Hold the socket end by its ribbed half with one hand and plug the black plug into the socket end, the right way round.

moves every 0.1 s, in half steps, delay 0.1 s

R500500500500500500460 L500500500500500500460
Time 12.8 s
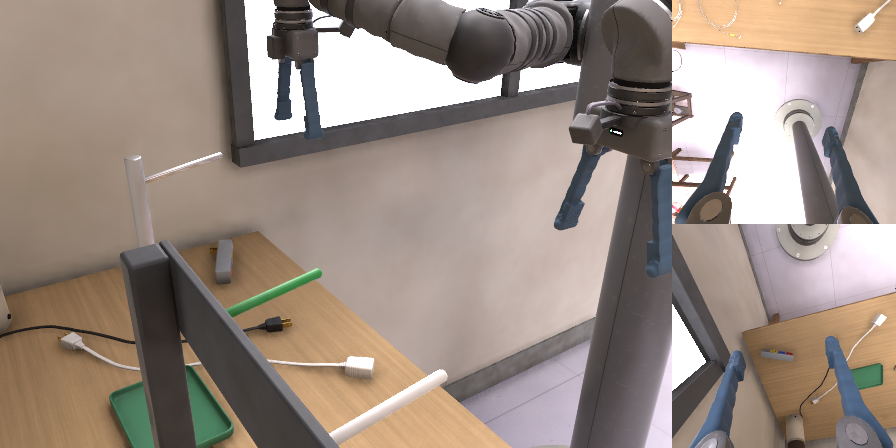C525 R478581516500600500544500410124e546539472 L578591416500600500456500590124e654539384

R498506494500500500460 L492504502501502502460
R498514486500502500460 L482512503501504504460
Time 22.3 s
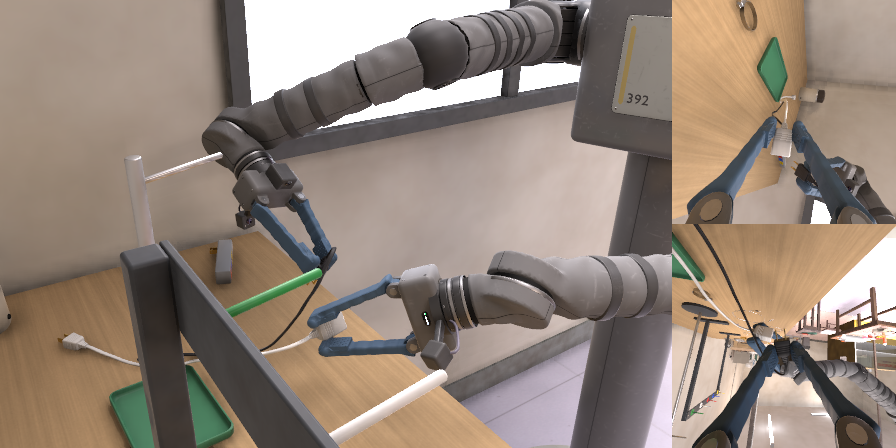C525 R490609441554551433564527572020e532543483 L489620416409536521467407516024e628599426

R517490480460480520500 L489492497528492504500
R519490478458482521500 L491490496528492504500
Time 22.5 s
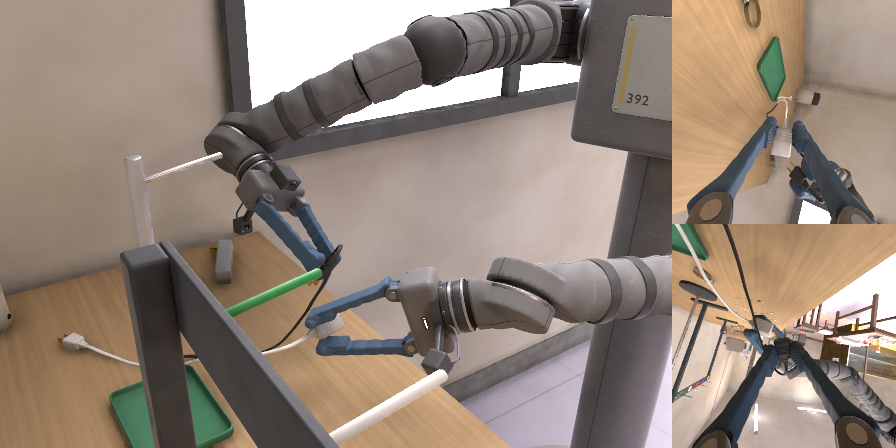C525 R492608439555546430558539572020e531542484 L488619415408533522468406508024e627599426

R517490478459484522500 L489488497528492504500
R517490478459486522500 L489488499528492504500
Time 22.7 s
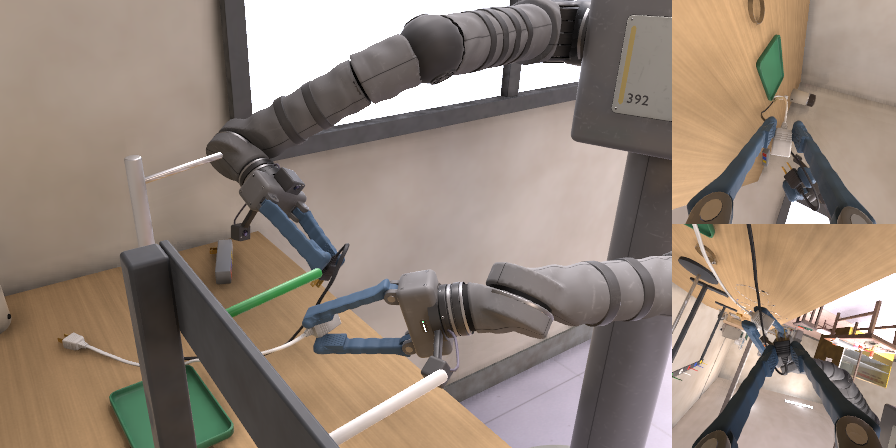C525 R494607437557539428549554568020e530541485 L487618415407529522469405497024e626599428

R519490478459486522500 L490486501530492504500
R518490476459486522500 L490486501530494504500
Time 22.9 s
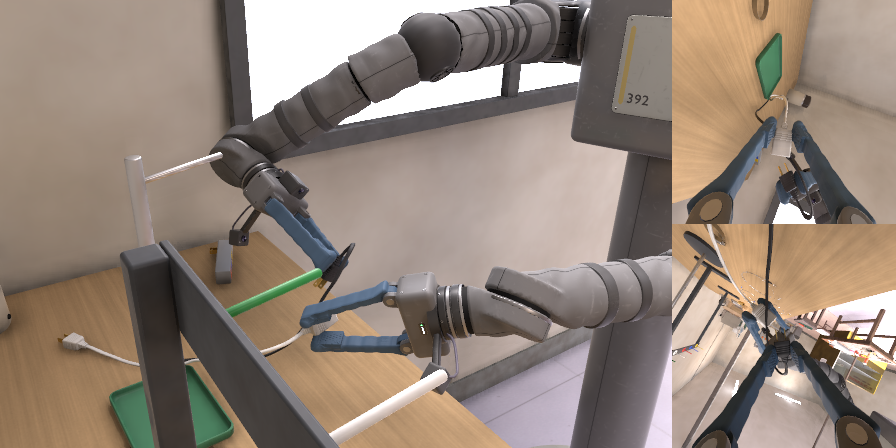C525 R495606435557536426544562564020e530541486 L486617415406527523470405490024e626598428

R518490476459488524500 L490486501528494504500
R516492477461490522500e497508503 L488484503526496505500
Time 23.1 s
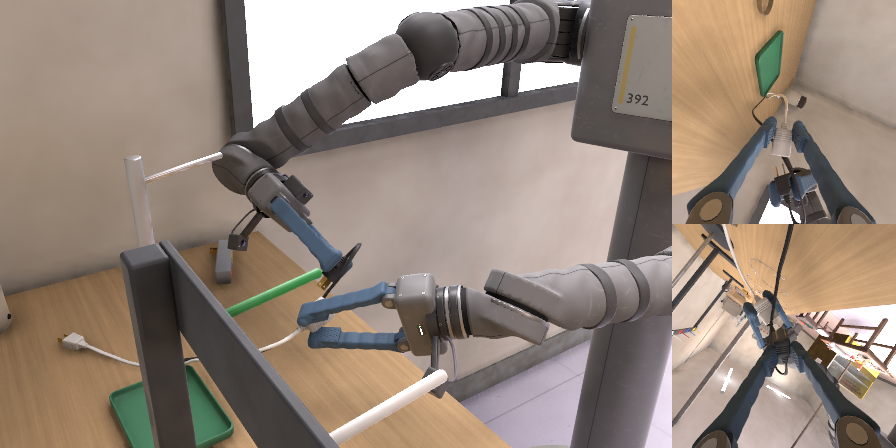C525 R496605433558530424537573558020e529541486 L485616415406524523472406481024e625598429

R517492478464492521500e503512497 L491486505524496503500
R513496482473494516500e505516494 L492488502520496503500
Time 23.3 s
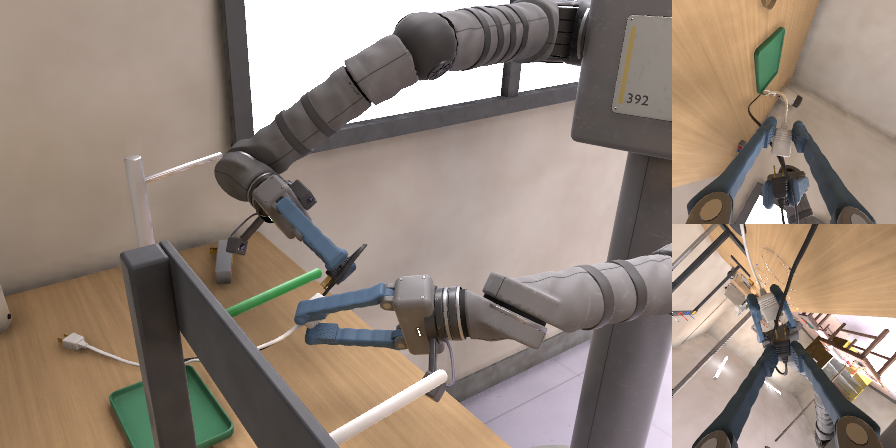C525 R498605431559525423530582549020e528541487 L484615415405521523473408473024e624598430

R509496487480496510500e505514494 L496492501513498502500
R504498493489498505500
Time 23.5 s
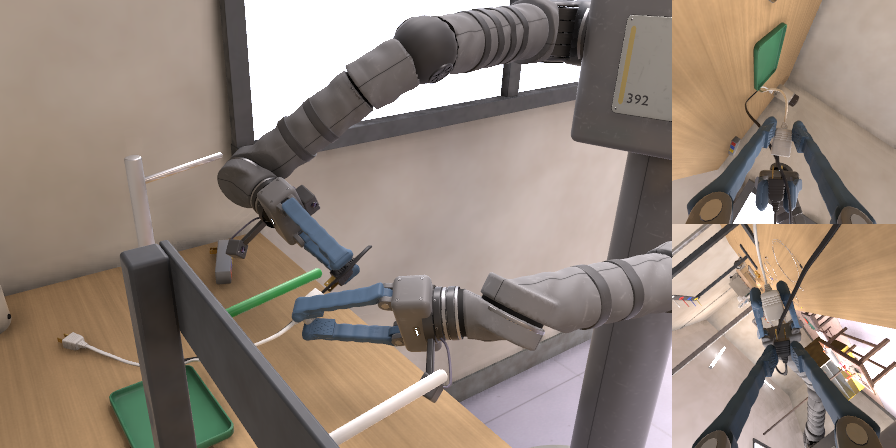C525 R499604430559521422524587542020e529543486 L483614415405518524474409467024e623597431

L499498502504500499500
L500500500502500499500
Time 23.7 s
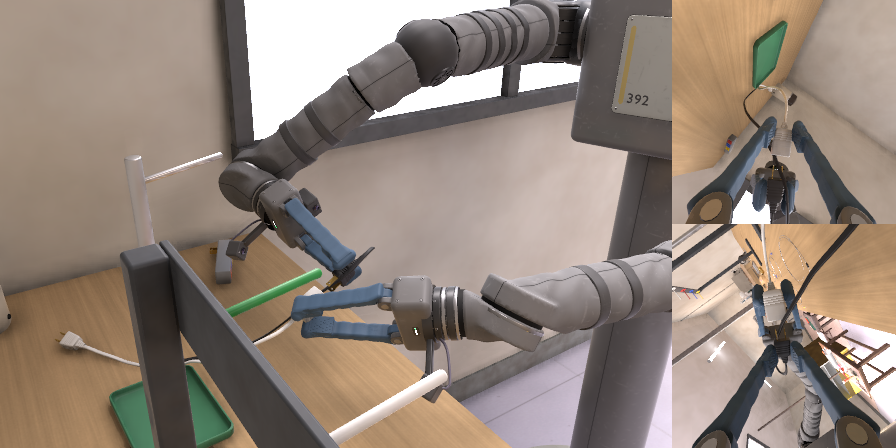C525 R499604429559519422522590539020e529544486 L483613416404517524475410464024e623597431

hold
L500500500
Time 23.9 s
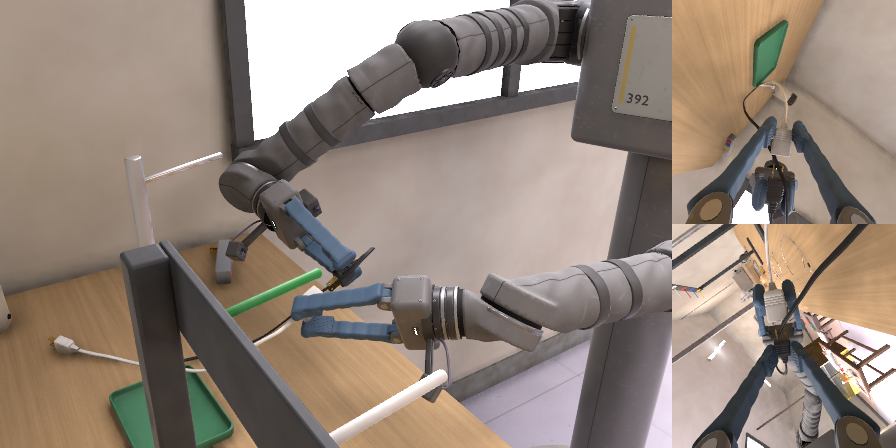C525 R499604429559519422522590538020e529544486 L483613416404517524475411463024e623597431

hold
hold
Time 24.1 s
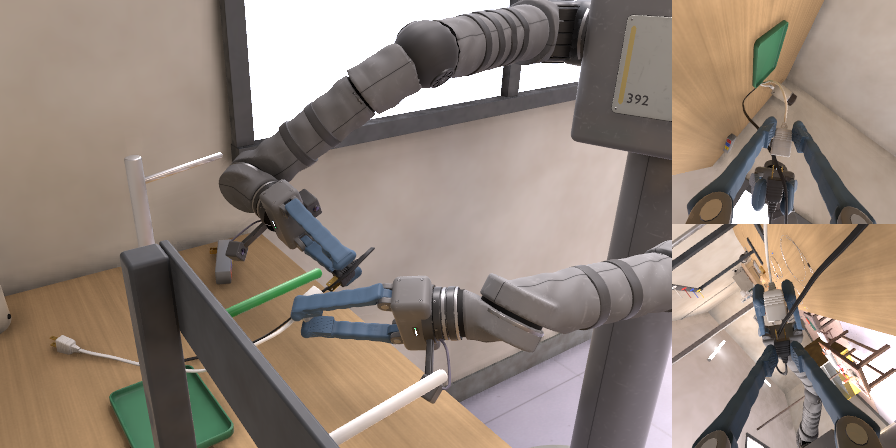C525 R499604429559519422522590538020e529544486 L483613416404517524475410463024e623597431

R496500501502500506500
R491500505501502512500
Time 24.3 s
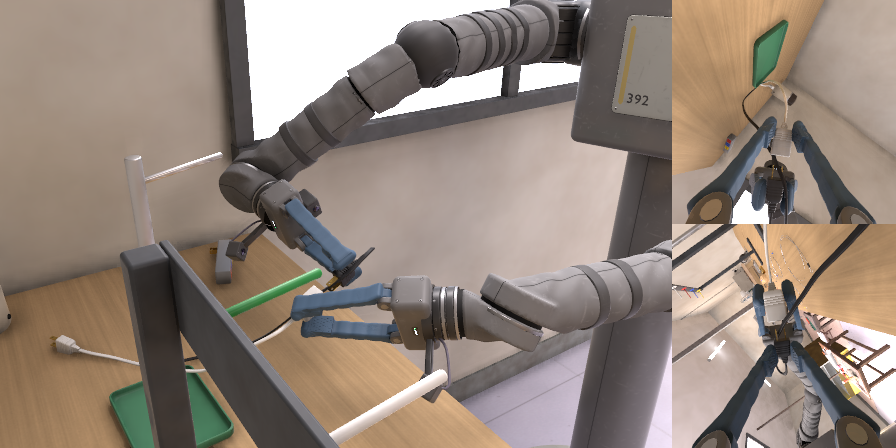C525 R499604429559519422522590538020e529544486 L483613416404517524475410463024e623597431

R484500509505502524500
R477500513508502533500
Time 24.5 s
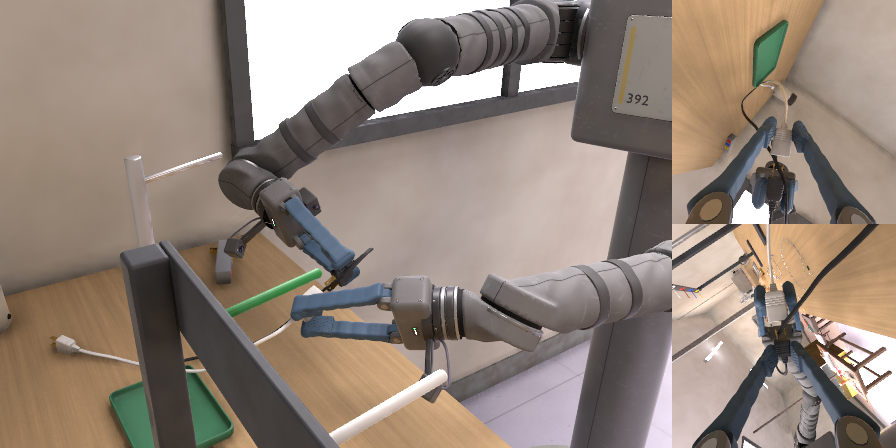C525 R498604429557523421517591539020e530542485 L483613416404517524475410463024e623597431

R473498514509502539500
R469500515510502543500
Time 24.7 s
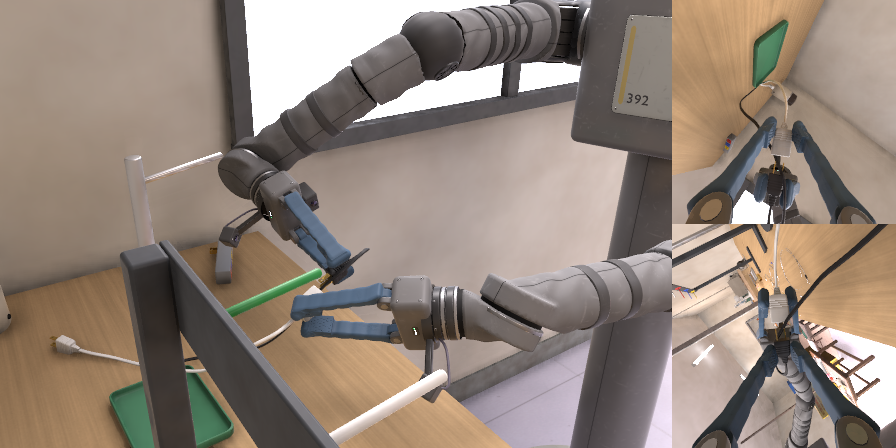C525 R496604430555529422509591541020e531541485 L483613416404517524475410463024e623597431

R468500518511500545500
R466500518513498546500
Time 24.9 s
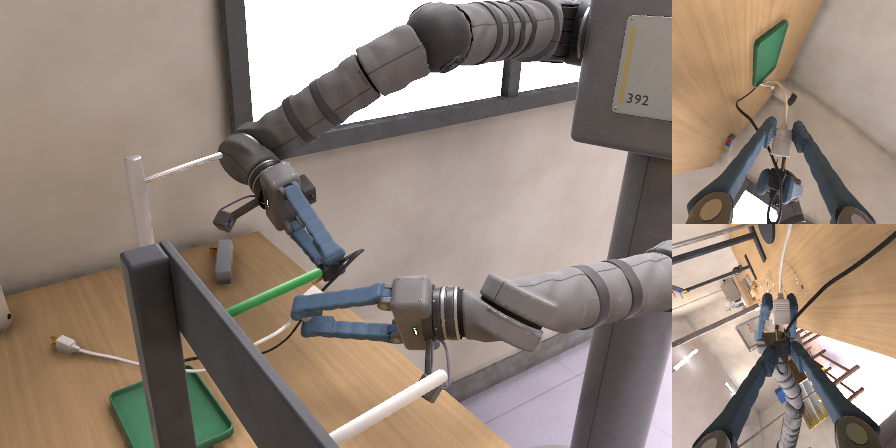C525 R494604432550538422498590543020e533538483 L483613416404517524475410463024e623597431

R466500518515498546500
R466498518515496544500
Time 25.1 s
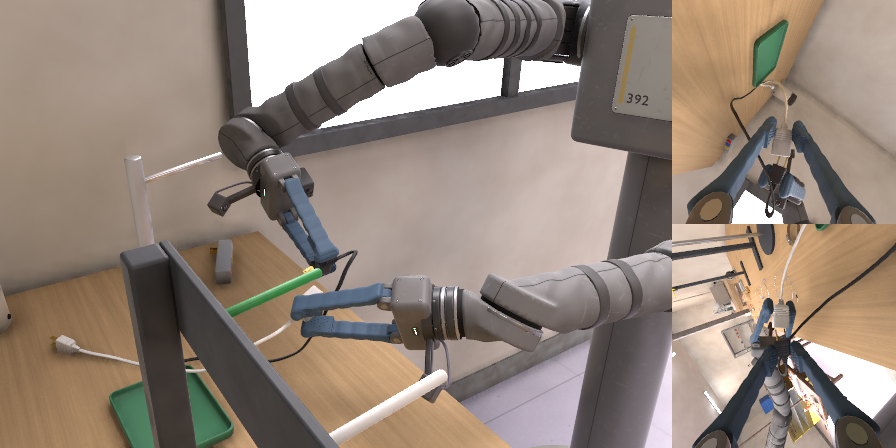C525 R490604434543550425483586548020e536533480 L483613416404517524475410463024e623597431

R468500518515496544500
R466498518515494544500
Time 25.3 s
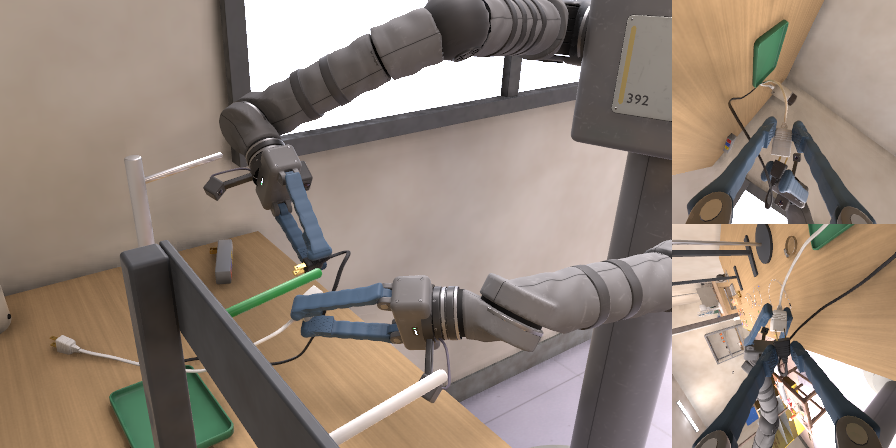C525 R488604435539556427474583550020e538533479 L483613416404517524475410463024e623597431

R466498518517494543500
R466498518519492542500
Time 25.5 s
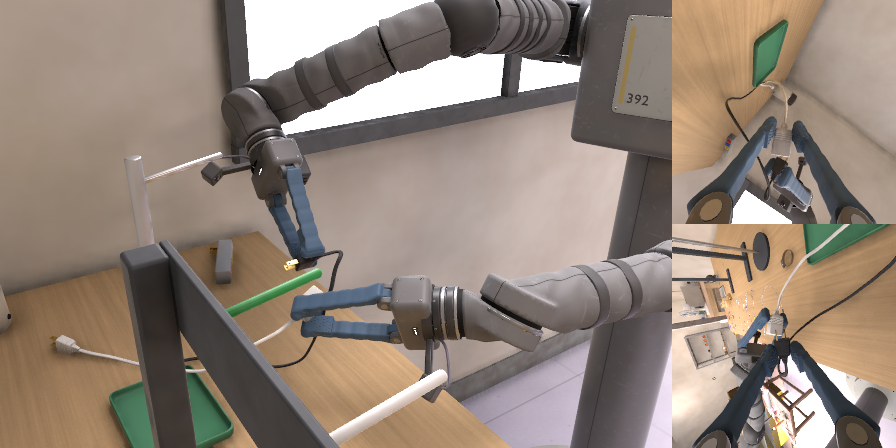C525 R485604436532564430463576553020e541531477 L483613416404517524475410463024e623597431

R466500518520492540500
R470498517519490538500
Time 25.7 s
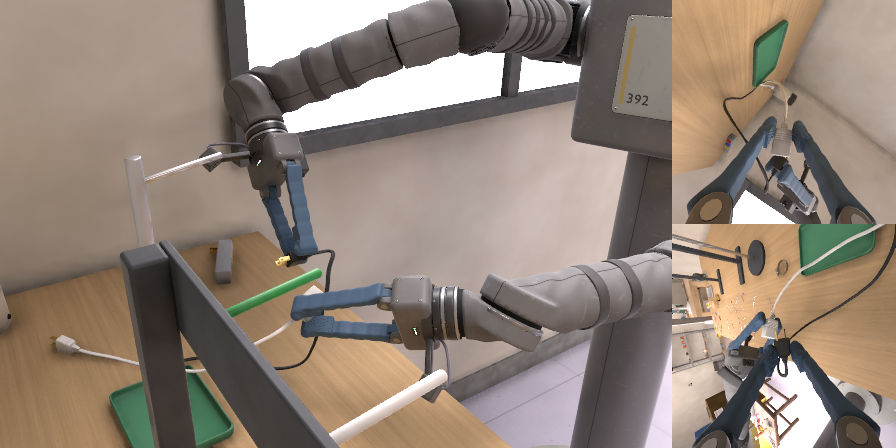C525 R482604438525571435453568556020e544530475 L483613416404517524475410463024e623597431

R475498514515492531500
R482498511511494522500
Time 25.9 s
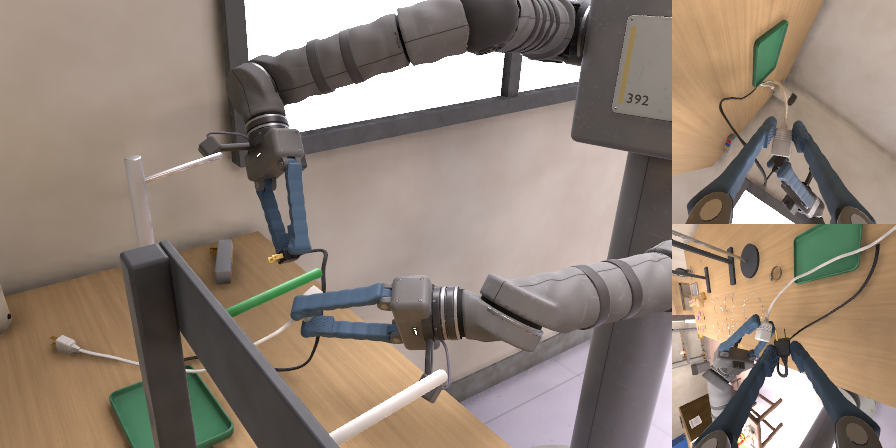C525 R480604439519577440444559558020e546529473 L483613416404517524475410463024e623597431

R489500505
hold
